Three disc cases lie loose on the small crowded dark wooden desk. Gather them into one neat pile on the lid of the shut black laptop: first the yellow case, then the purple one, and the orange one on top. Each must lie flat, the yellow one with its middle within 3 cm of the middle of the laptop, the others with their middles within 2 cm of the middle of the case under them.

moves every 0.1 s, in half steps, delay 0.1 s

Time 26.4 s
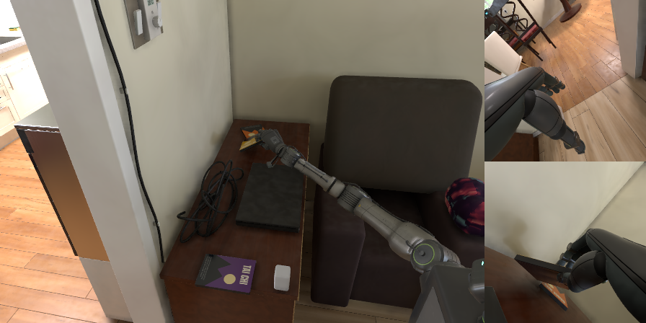C534 R517717621467554577462418542008t518543648i529567648m507569648r488551566l474549560e611733519 L459770322500600500598500480114t518513647i525376648m505375649r485375645l467377622e532777282

R543496488496508508500
R544494489496510508500
R544496489496510508500
R544498494496510508500
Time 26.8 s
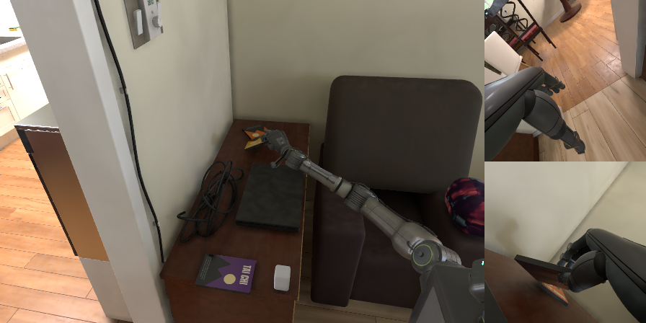C534 R525717619468554578468417545008t518543648i529567648m507569648r488551566l474549560e620734521 L459770322500600500598500480114t518513647i525376648m505375649r485375645l467377622e532777282

R544496496496510508500t508539481
R544496496496510508500
R545496498497510507500
R544498501497510507500
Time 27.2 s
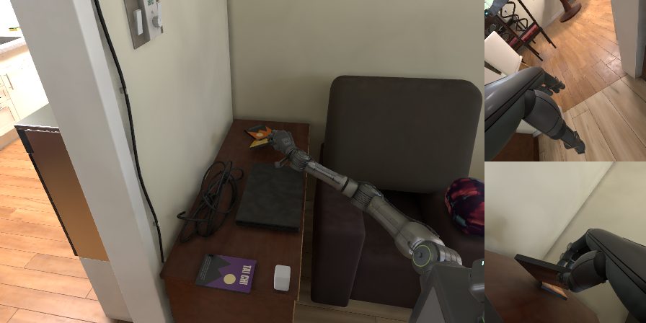C534 R532717618470554578476416549008t518543648i529567648m507569648r488551566l474549560e627734523 L458770322500600500598500480114t518513647i525376648m505375649r485375645l467377622e532777282

R543498502497510507500
R538496503499510506500
R537496504498508504500
R528498502498506504500
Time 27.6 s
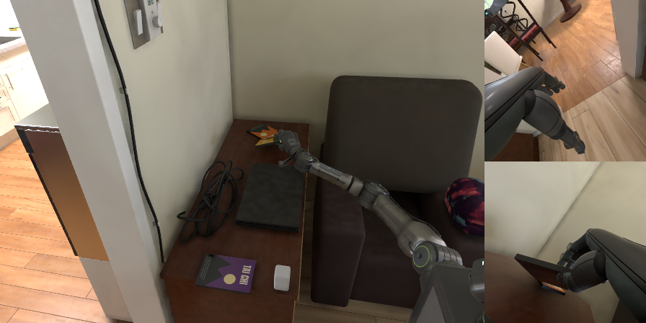C534 R539718619472554580482416550008t518543648i529567648m507569648r488551566l474549560e634732524 L459770322500600500598500480114t518513647i525376648m505375649r485375645l467377622e532777282

R524498503
R513498501498504501500
hold
R502498499500502500500
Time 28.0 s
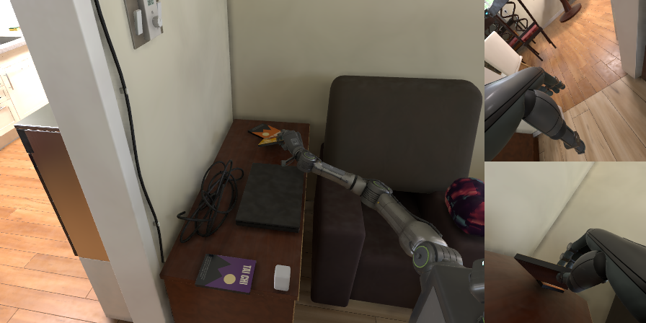C534 R543718620473554580484416552008t518543648i529567648m508569648r488551566l474549560e637731524 L459770322500600500598500480114t518513647i525376648m505375649r485375645l467377622e532777282

Rt508540480m499485493
R503496498
hold
R500488500503500501500
R496478505506500501500
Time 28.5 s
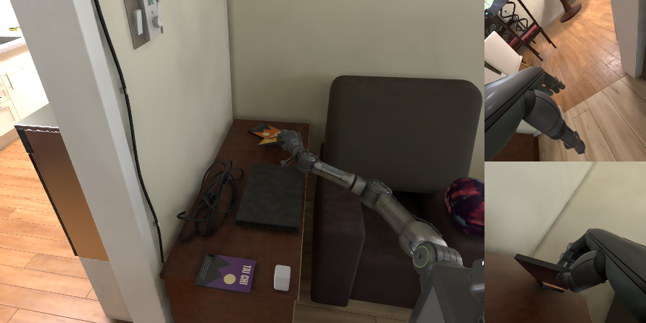C534 R543718620473553580485416551008t518543648i529567648m508569648r488551566l474549560e637731524 L459770322500600500598500480114t518513647i525376648m505375649r485375645l467377622e532777282

R492460510507500503500
R494444516509500503500
R508436526508502504500
R527440539507504503500t507538481i495478490
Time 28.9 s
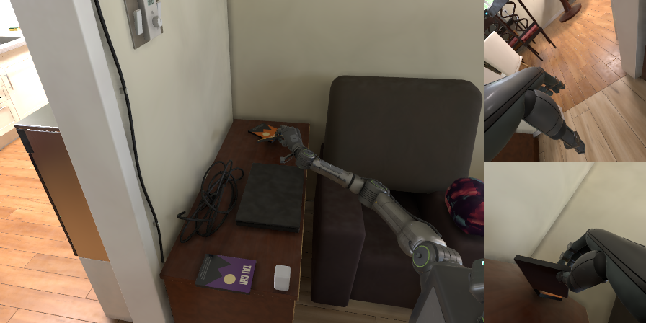C534 R542711622472550582486413548008t519544647i529569649m508570649r488551566l474549560e634730524 L458770322500600500598500480114t518513647i525376648m505375649r485375645l467377622e532777282

R548458552505504504500
R558478559505504504500
R564494565505504504500
R564502568505506504500
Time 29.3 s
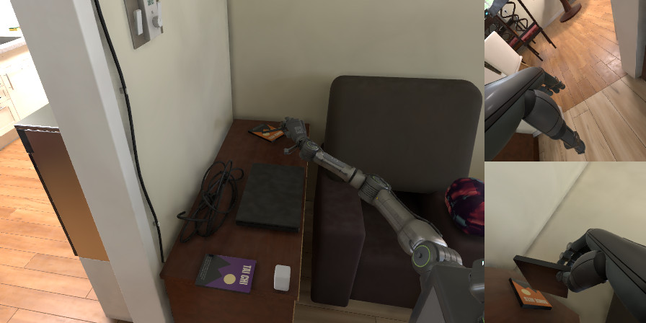C534 R551705634474547584489412546008t519544647i530569649m508570649r488551566l474549560e635725525 L459770322500600500598500480114t518513647i525376648m505375649r485375645l467377622e532777282

R562504569505506504500
R559504568505506504500
R550508565503506505500
R539510560
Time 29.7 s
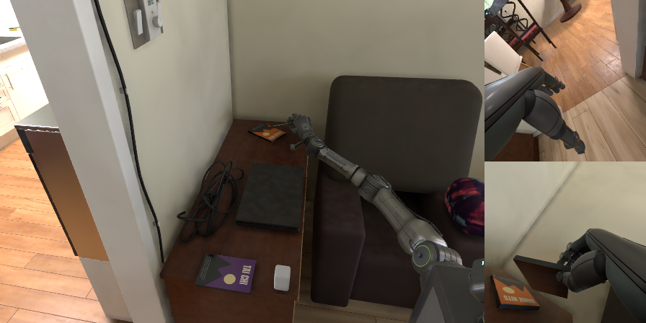C534 R560706645475545586492411544008t519544647i530569649m508570649r488551566l474549560e634723525 L459770322500600500598500480114t518513647i525376648m505375649r485375645l467377622e532777282

R521512548504504502500
R508512533503502501500
R499510516
hold
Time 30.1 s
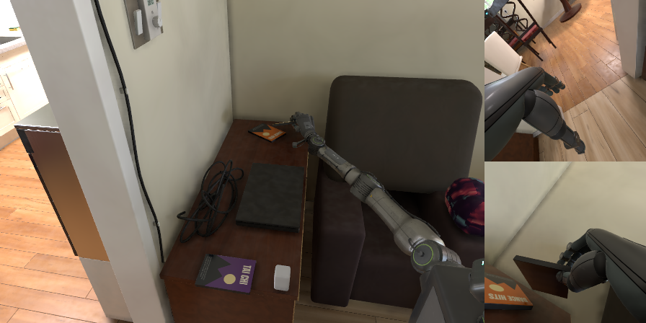C534 R564709654476543587493410543008t519544647i530569649m508570649r488551566l474549560e625722524 L458771322500600500598500480114t518513647i525376648m505375649r485375645l467377622e532777282

hold
hold
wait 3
R503494493
R504494492
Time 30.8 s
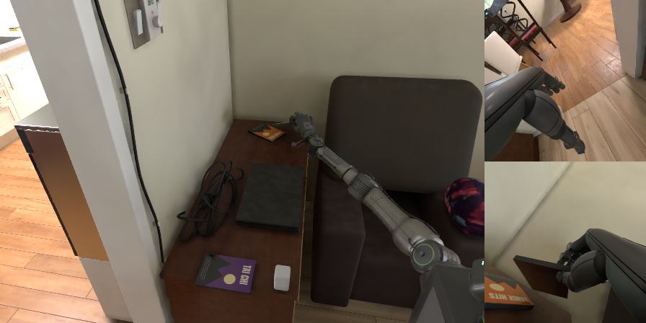C534 R564709654476543587493410543008t519544647i530569649m508570649r488551566l474549560e622721524 L459770322500600500598500480114t518513647i525376648m505375649r485375645l467377622e532777282

R504494492
R503494493
hold
hold
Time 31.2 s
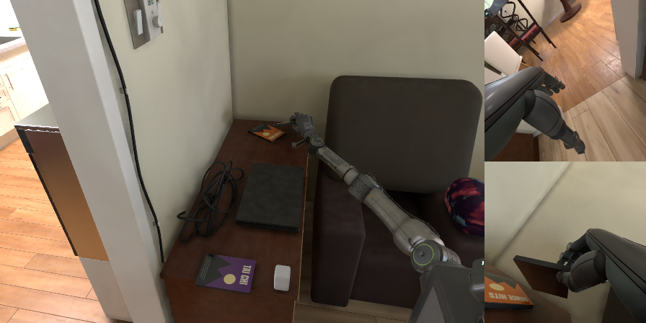C534 R564709654476543587493410543008t519544647i530569649m508570649r488551566l474549560e623722524 L459770322500600500598500480114t518513647i525376648m505375649r485375645l467377622e532777282

R501500494
R499506496
R498514497502498499500
R497520495t507537482i494477489
R497524495501498497500
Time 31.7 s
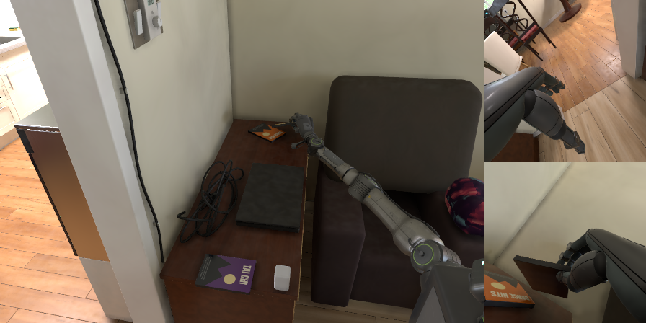C534 R563711654476543587493410543008t519544647i530569649m508570649r488551566l474549560e623722524 L459770322500600500598500480114t518513647i525376648m505375649r485375645l467377622e532777282

R498526494
R497524495495500496500
R495522493491500494500i490478489m498483491
R494516492489498495500
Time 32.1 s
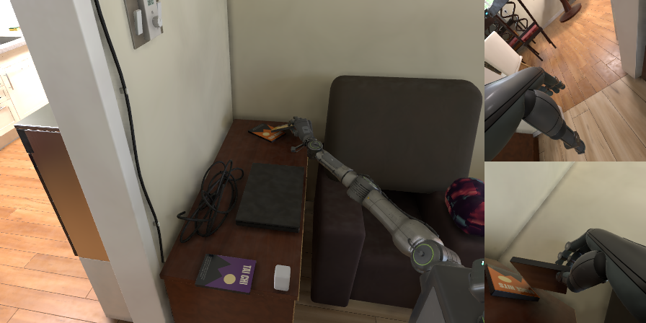C534 R562716654476544586491410544008t520543648i534567648m508571649r488551566l474549560e622724523 L459770322500600500598500480114t518513647i525376648m505375649r485375645l467377622e532777282

R496512491492498496500
R496504488495498496500t508540481i489479490m498485493
R497500482497498495500
R496494473
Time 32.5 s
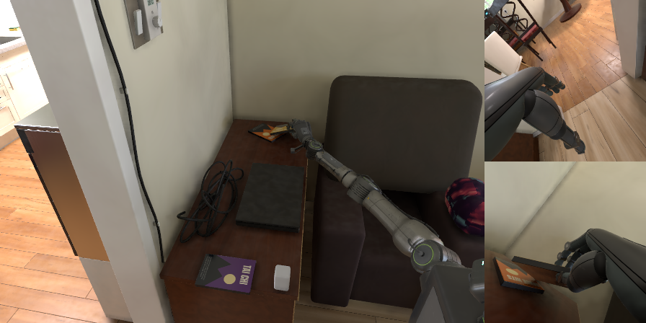C534 R561719653477549584488413548008t520542648i534565647m508569648r488551566l474549560e622725524 L459770322500600500598500480114t518513647i525376648m505375649r485375645l467377622e532777282

R493492466498496494500t508541480
R492492460500496493500
R486492456499494491500
R484492455499494491500
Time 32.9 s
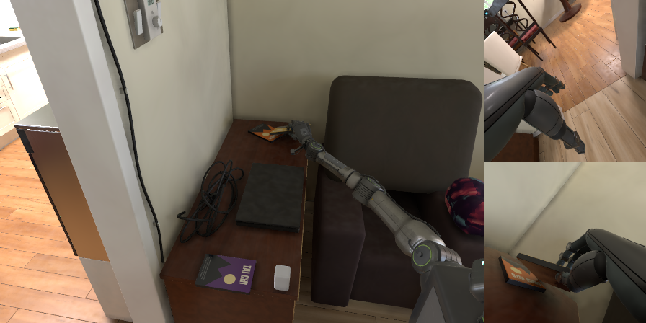C534 R560719648477550583485414548008t520542648i531567648m506568647r488551566l474549560e629727524 L459770322500600500598500480114t518513647i525376648m505375649r485375645l467377622e532777282

R483492454499494491500
R482492456500494493500t508541479m500488494
R482492456500494493500
R479492459498494494500
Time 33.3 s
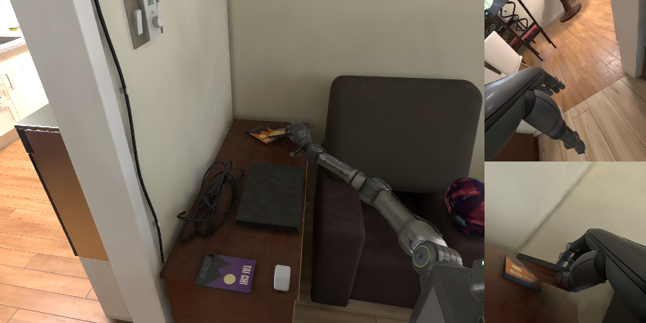C534 R556718641478552583479415548008t520542648i531567648m507568647r488551566l474549560e636727525 L459770322500600500598500480114t518513647i525376648m505375649r485375645l467377622e532777282

R478492457497496492500
R476492458498496494500
R475490461500496493500t507541480m500488496
R475492464500496493500
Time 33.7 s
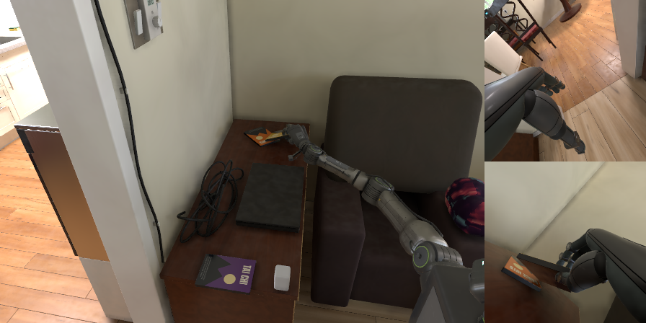C534 R552717634478553582474416547008t520542648i531567648m507568647r488551566l474549560e638727525 L459770322500600500598500480114t518513647i525376648m505375649r485375645l467377622e532777282

R476492465498496494500
R480494470498496497500
R485494479498496497500
hold
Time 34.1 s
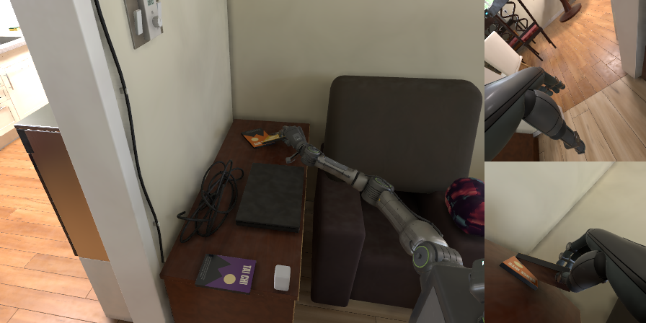C534 R548717628478554581470417547008t521542648i531567648m509568648r488551566l474549560e638727525 L458770322500600500598500480114t518513647i525376648m505375649r485375645l467377622e532777282

R498496494t507542479i492477489m498489495
hold
hold
Rt507541480i490477489
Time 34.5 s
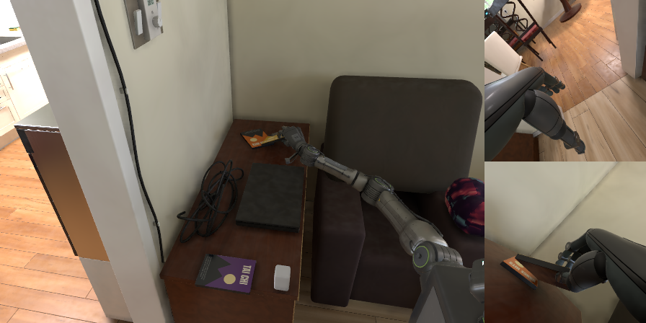C534 R546717627478554581469417547008t521542648i533566648m508569648r488551566l474549560e638727525 L459770322500600500598500480114t518513647i525376648m505375649r485375645l467377622e532777282

hold
R502498499t507542479i491477489
R501498502i497478490
hold
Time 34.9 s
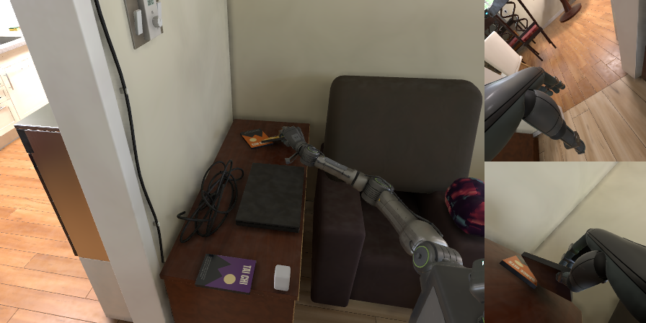C534 R546717627478555581469417547008t520543648i527569649m507567648r488551566l474549560e638727525 L459770322500600500598500480114t518513647i525376648m505375649r485375645l467377622e532777282

Ri494477489
Ri499478490
R502496496t505540480i501479492
R503494498
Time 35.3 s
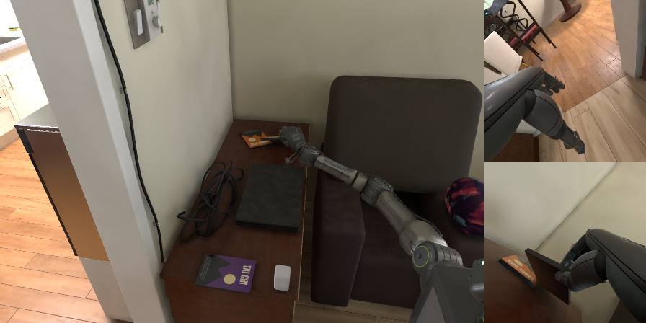C534 R546717627478555581469418547007t522544648i523570649m507567648r488551566l474549560e637728525 L459770322500600500598500480114t518513647i525376648m505375649r485375645l467377622e532777282

R508488502501500502500t503539480i499477490m500491496
R513480508502500503500
R520466515
R520452518505498504500t502539480i495476489
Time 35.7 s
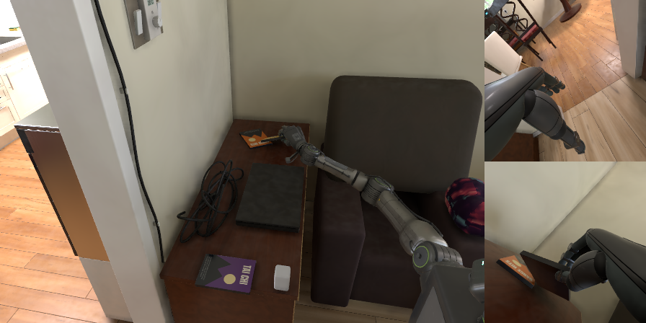C534 R547715628477554581470417546008t522544648i529570649m509569649r488551566l474549560e638726525 L459770322500600500598500480114t518513647i525376648m505375649r485375645l467377622e532777282

R509436513
R491432501506496501500t503537481m498487494
R463446489506494498500i503478491m499486494
R440468480508490497500
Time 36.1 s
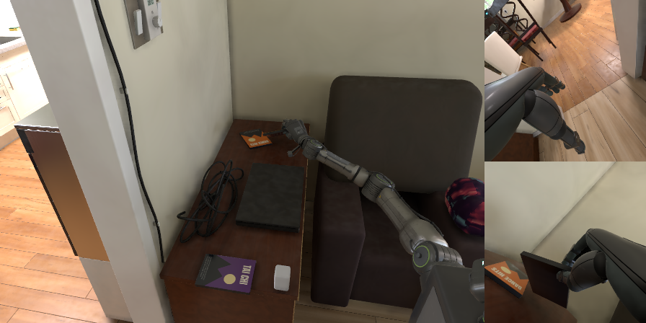C534 R548707631476552582470416544007t519545647i520571649m507569649r488551566l474549560e637722526 L459770322500600500598500480114t518513647i525376648m505375649r485375645l467377622e532777282

R422490476508488497500
R419500474508488497500t503536482i498475489m499485492
R419504474509488499500
R420506475510488498500
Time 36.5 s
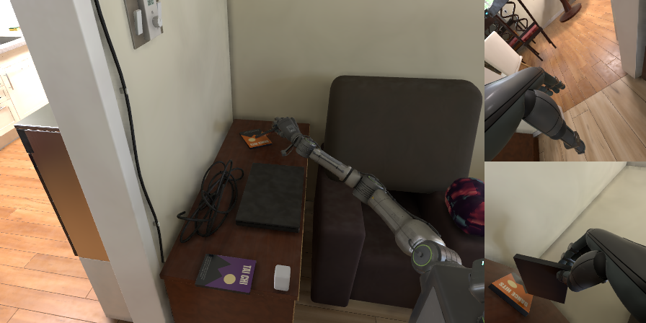C534 R536704628472549582465415539008t519546647i527571649m509571650r488551566l474549560e627725524 L458771322500600500598500480114t518513647i525376648m505375649r485375645l467377622e532777282

R418510479510488498500
R419512485508490497500
R427514492506492498500
R438514502506492498500
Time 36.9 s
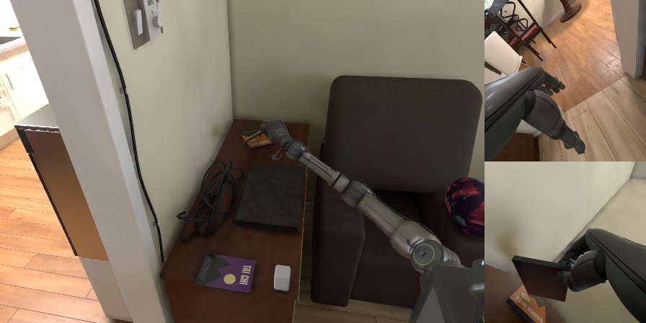C534 R521706625467546582461414532008t519546647i528571649m510572650r488551566l474549560e613728521 L459770322500600500598500480114t518513647i525376648m505375649r485375645l467377622e532777282

R455514509
R473510514
R488504508
R497500502t504535482m497483491
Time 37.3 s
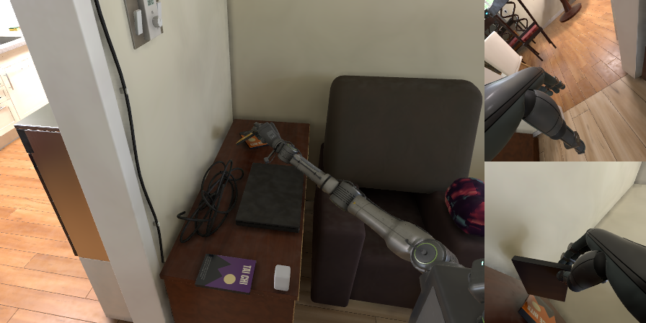C534 R511709627464544582459413529008t519546647i528571649m510572650r488551566l474549560e601726517 L458771322500600500598500480114t518513647i525376648m505375649r485375645l467377622e532777282

hold
hold
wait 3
R507492495
hold
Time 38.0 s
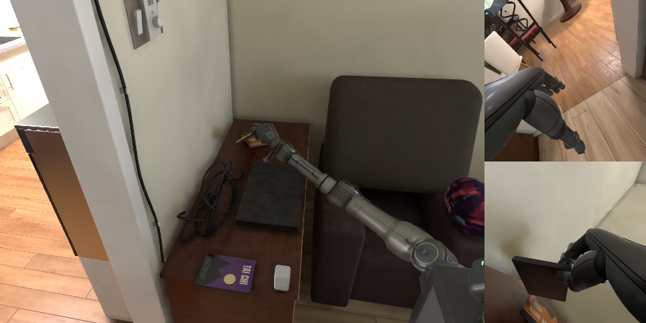C534 R510710627464544582459413529008t519546647i528571649m510572650r488551566l474549560e599725516 L459770322500600500598500480114t518513647i525376648m505375649r485375645l467377622e532777282

hold
Rt504534483m496482491
hold
hold
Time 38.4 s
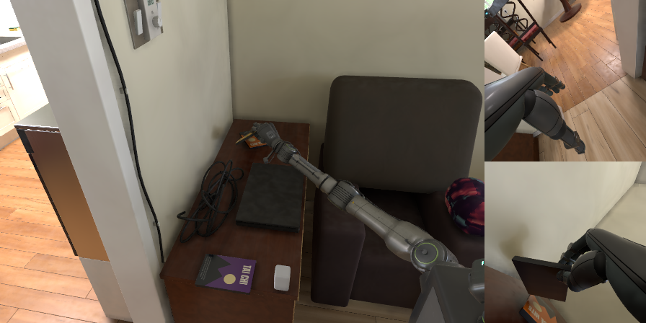C534 R511709627464544582459413529008t519546647i528571649m509572650r488551566l474549560e600726517 L459770322500600500598500480114t518513647i525376648m505375649r485375645l467377622e532777282

R500496500503500501500
R498502504504500502500i496476489m499481490
R496510508
R496520508
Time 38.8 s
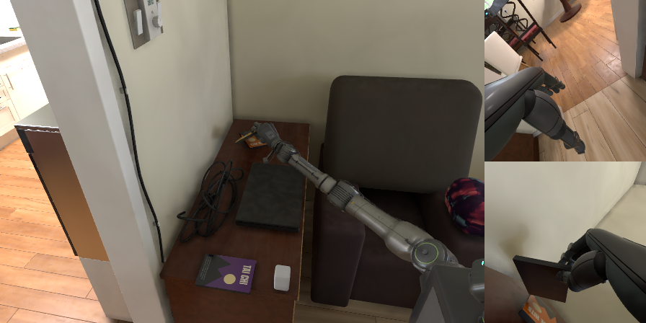C534 R511709628464543583460413528008t519546647i527571649m507571650r488551566l474549560e599725516 L459770322500600500598500480114t518513647i525376648m505375649r485375645l467377622e532777282

R502522503497502499500
R509524499492502496500
R513520498489504495500
R513516498491502494500t502535483i500476490m501484492
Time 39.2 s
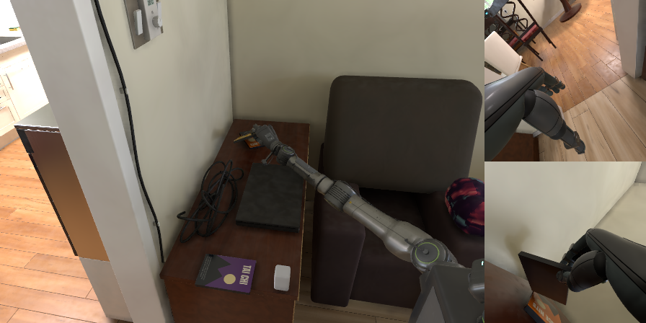C534 R510714630465544582460413529007t520545647i524571649m506569648r488551566l474549560e596724515 L458771322500600500598500480114t518513647i525376648m505375649r485375645l467377622e532777282

R513510498492502496500
R517504500t501537482i500477490m500486493
R526496502496502501500
R535492505497504502500i497480491m498487493
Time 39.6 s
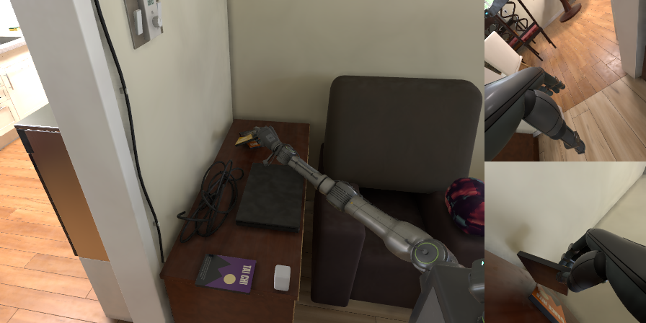C534 R512717630467549580458416534008t520543648i527569649m509569648r488551566l474549560e598725516 L459770322500600500598500480114t518513647i525376648m505375649r485375645l467377622e532777282

R542490508497504502500
R546490507496504501500
R545490505496504501500
R547490504496504501500
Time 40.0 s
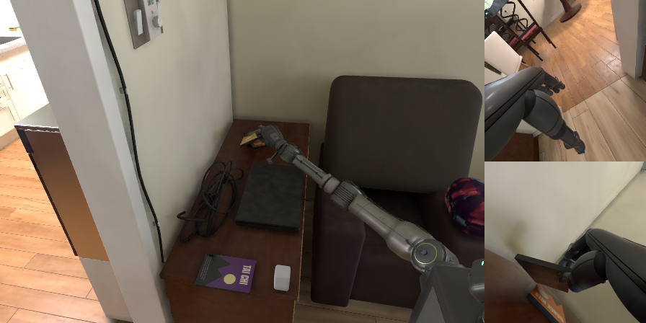C534 R518716631468550580460416537008t518543648i526568648m508570648r488551566l474549560e604727518 L459770322500600500598500480114t518513647i525376648m505375649r485375645l467377622e532777282

R548492503497504502500
R548492503497506502500
R547492501497506502500
R544492501497506502500
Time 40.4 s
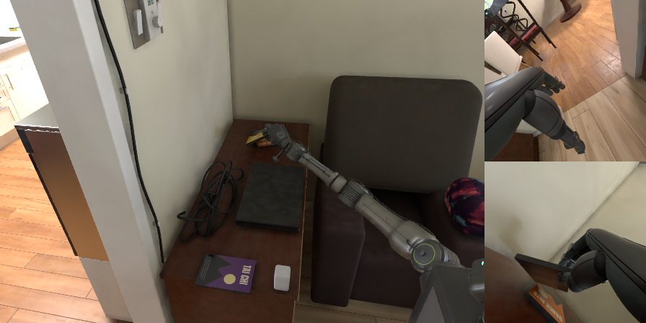C534 R527716632469552580462417539008t518543648i526568648m508570648r488551566l474549560e613728521 L459770322500600500598500480114t518513647i525376648m505375649r485375645l467377622e532777282

R539492500
R530494498498502501500
R520494498
R510496498
